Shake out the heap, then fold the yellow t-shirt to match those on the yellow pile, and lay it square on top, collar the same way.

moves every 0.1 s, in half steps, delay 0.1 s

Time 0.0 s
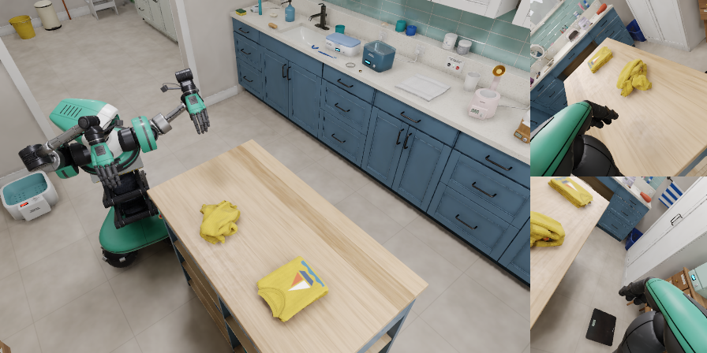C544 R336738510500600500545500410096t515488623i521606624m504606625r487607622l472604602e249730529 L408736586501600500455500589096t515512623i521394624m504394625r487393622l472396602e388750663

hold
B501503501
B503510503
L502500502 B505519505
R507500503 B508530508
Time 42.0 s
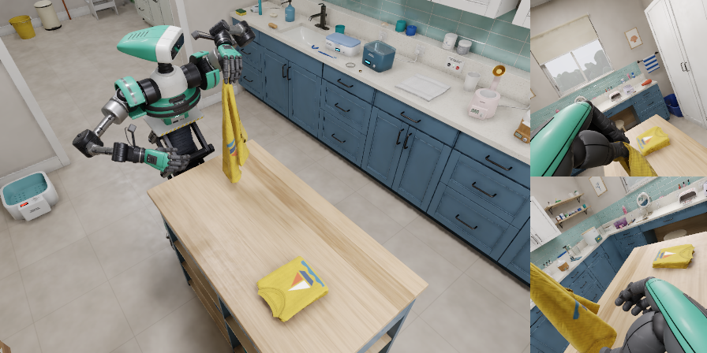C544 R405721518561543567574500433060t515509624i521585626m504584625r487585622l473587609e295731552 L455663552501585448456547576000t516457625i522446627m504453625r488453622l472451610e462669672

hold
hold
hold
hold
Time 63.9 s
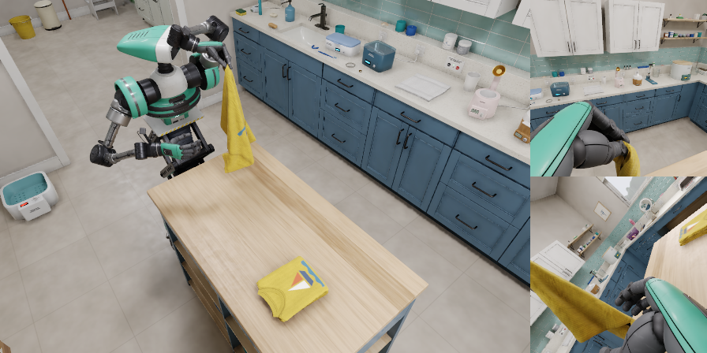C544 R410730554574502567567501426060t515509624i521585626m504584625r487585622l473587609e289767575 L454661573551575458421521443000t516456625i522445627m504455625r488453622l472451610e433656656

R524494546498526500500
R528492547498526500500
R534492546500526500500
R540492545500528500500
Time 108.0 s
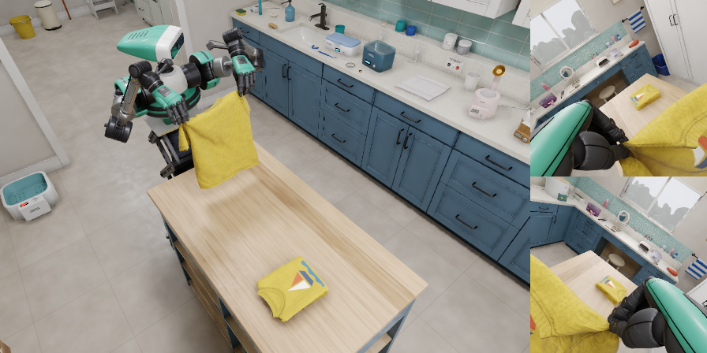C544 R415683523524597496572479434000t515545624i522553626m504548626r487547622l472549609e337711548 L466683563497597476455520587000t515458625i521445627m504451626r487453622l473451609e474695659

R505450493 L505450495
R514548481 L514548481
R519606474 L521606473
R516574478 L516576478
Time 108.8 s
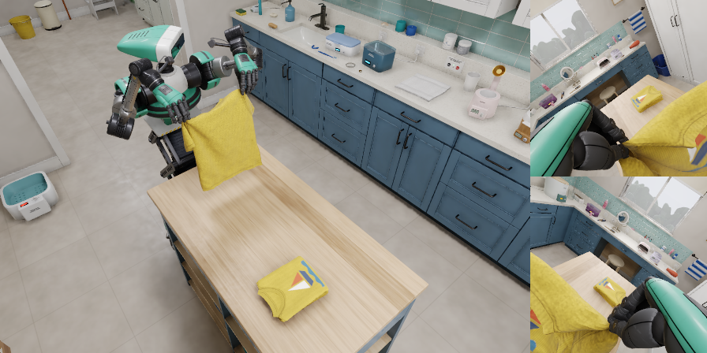C544 R416676522525597496572479434000t515545624i522553626m504548626r487547622l472549609e340707549 L467675561497597476455520587000t515458625i521445627m504451626r487453622l473451609e472692657

R519600476 L519600476
R519580472502500502500 L523580473
R508512488 L510512488
R497466505 L497468505
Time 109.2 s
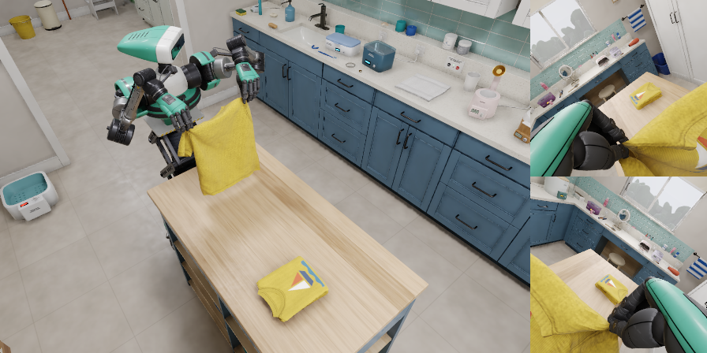C544 R419689518524597497572480434000t515545624i522553626m504548626r487547622l472549609e338714548 L470688558497597476455520587000t515458625i521445627m504451626r487453622l473451609e475698658

R492458512 L490458510
hold
hold
hold
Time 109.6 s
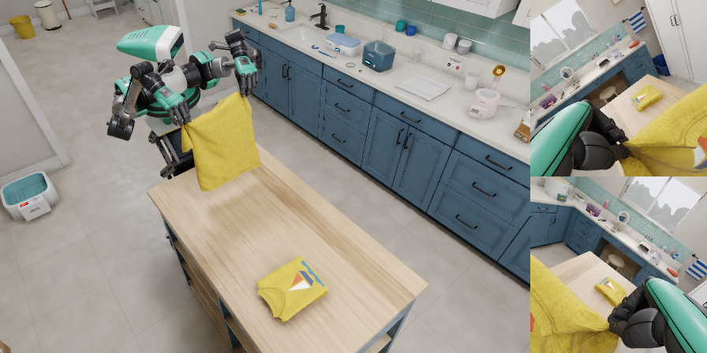C544 R418682520524597496572479434000t515545624i522553626m504548626r487547622l472549609e340709548 L468682560497597476455520587000t515458625i521445627m504451626r487453622l473451609e473695656

hold
hold
hold
hold
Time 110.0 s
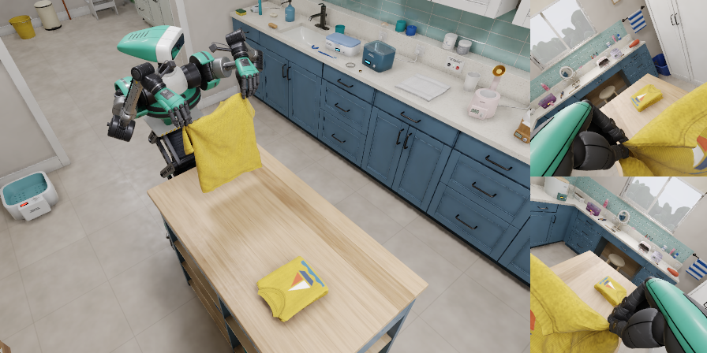C544 R418683519524597497572480434000t515545624i522553626m504548626r487547622l472549609e340710548 L469683559497597476455520587000t515458625i521445627m504451626r487453622l473451609e473695656

R500498500
R500498500
hold
hold
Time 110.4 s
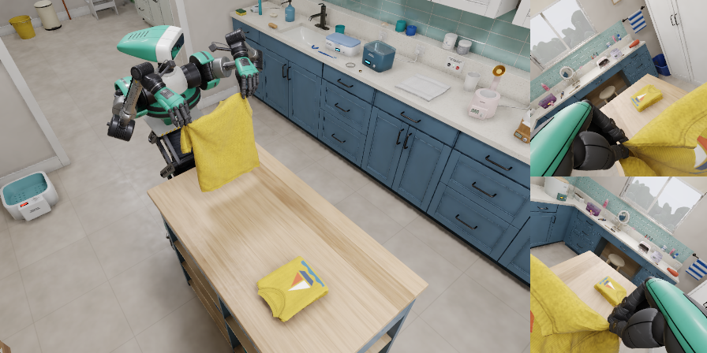C544 R418683520524597497572480434000t515545624i522553626m504548626r487547622l472549609e340710548 L469683559497597476455520587000t515458625i521445627m504451626r487453622l473451609e473695656

hold
R504500497 L504500497498500500500
R511502492498500498500 L511502494496500499500
R518506488495498497500 L518504488495500497500
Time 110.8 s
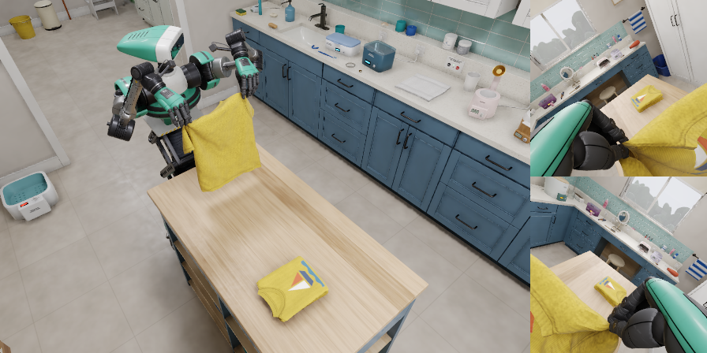C544 R418683519524597497572479434000t515545624i522553626m504548626r487547622l472549609e340709548 L469683558497597475455521587000t515458625i521445627m504451626r487453622l473451609e473695656

R521508485495498495500 L523506485495500497500
R527508480494500493500 L527508480493500497500
R532508475494500491500 L532510477491500496500
R537512472492500489500 L539512474489500494500
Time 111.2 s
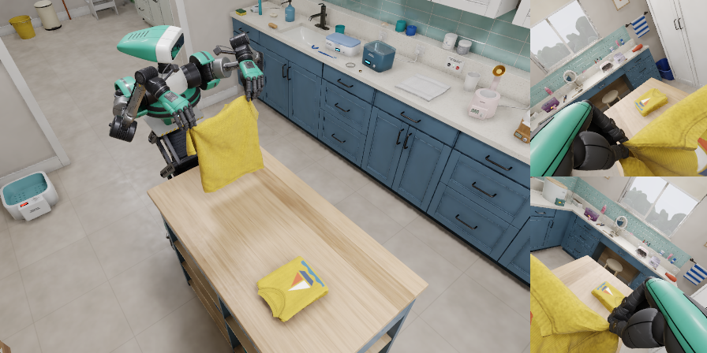C544 R424684516528596493572474435000t515545624i522553626m504548626r487547622l472549609e341711549 L474684555499596471455525586000t515458625i521445627m504451626r487453622l473451609e474697656

R543514471490500490500e506510501 L545514470487500495500
R550516465490498490500 L550516465484500493500
R552516463489498488500 L552516463484502493500e506514499
R554518462489498486500 L555516462484502493500
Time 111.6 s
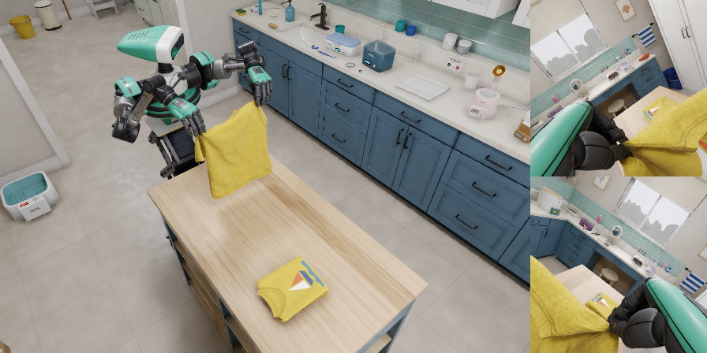C544 R433687509535593488570465438000t515545624i522553626m504548626r487547622l472549609e344712549 L484688548504593463457535583000t515458625i521445627m504451626r487453622l473451609e475701656

R554518462487500486500 L555516462484500493500
R553518460487500486500 L554518462484500491500
R554518462487500486500 L553518460484500491500
R551516461489498486500 L553518460484502493500
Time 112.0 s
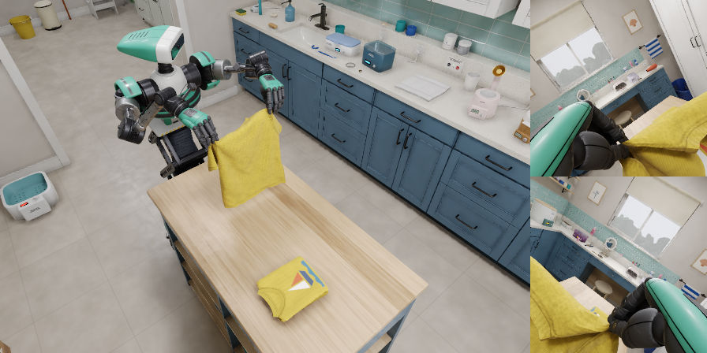C544 R445691501543588481567454442000t515545624i522553626m504548626r487547622l472549609e348715550 L496691540508588453460546579000t515458625i521445627m504451626r487453622l473451609e475704654

R552516463489498488500 L554516462484502493500
R548516464489500488500 L552516465484500493500
R546514466489500488500 L547514468486500493500
R541512471490500490500 L541514471489500494500
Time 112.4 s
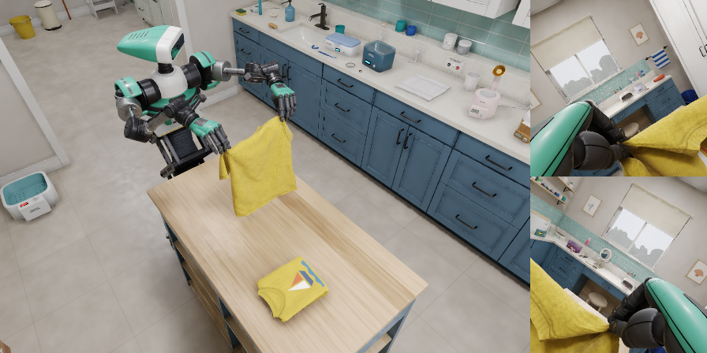C544 R456695493551583475563445446000t515545624i522553626m504548626r487547622l472549609e354716553 L507694532512582445463555575000t515458625i521445627m504451626r487453622l473451609e473708650

R536510474492500489500 L536510474489500494500
R528508478492500491500 L530508477489500496500
R523506481494500493500 L525506483491500496500
R518502488495500495500 L518506488
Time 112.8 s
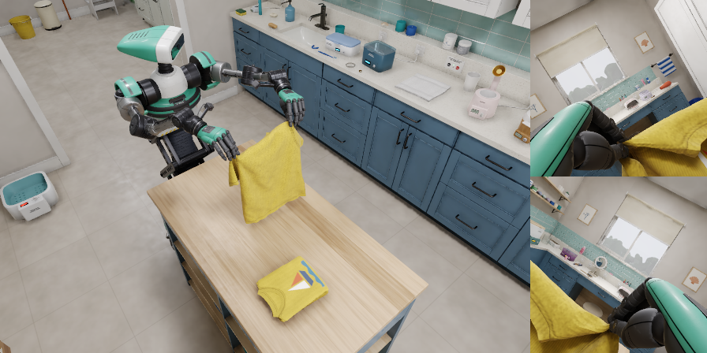C544 R463697487556578471560438449000t515545624i522553626m504548626r487547622l472549609e360715556 L514697527514578439466562571000t515458625i521445627m504451626r487453622l473451609e470709645

R513502491 L513504491495500497500
R507500496498500498500
L502500500
hold
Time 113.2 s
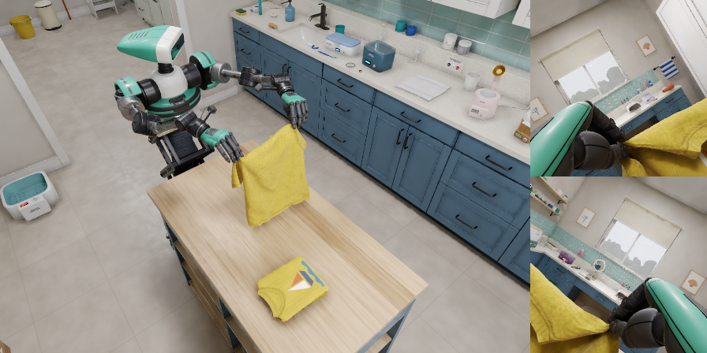C544 R466697486557576470559436450000t515545624i522553626m504548626r487547622l472549609e363713558 L516698525515576437467564569000t515457625i521445627m504451626r487453622l473451609e469709642

R498500500
R498500500
hold
hold
